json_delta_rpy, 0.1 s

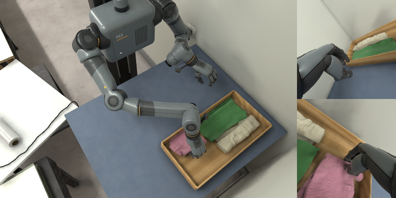R 682 2 856, -21 2 -98, 97 -9 -22, 0, tips 15 45 121, 25 59 125, 6 60 125, -13 53 121. L 450 244 944, 27 17 -95, -79 -53 -32, 29, tips 16 -24 124, 26 -70 125, 6 -70 125, -15 -70 121. Base. Camera 863 -362 1938, -43 26 -87, 54 84 -1

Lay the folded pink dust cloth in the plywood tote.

{"right": {"position": {"x": 3.8, "y": 0.4, "z": -0.4}, "rotation": {"roll": 0.1, "pitch": -0.1, "yaw": -0.8}}}
